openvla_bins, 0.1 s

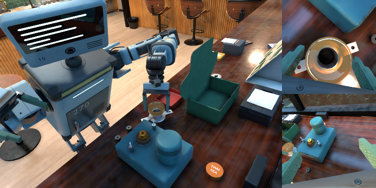R -306 73 513, 94 34 7, -18 66 -73, 110. L 70 67 849, 1 98 21, -97 -4 25, 92. Base. Camera 650, -12 -79 -60

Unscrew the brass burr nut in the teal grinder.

128 128 128 128 128 128 255 127 120 125 129 130 128 212 128 128 128
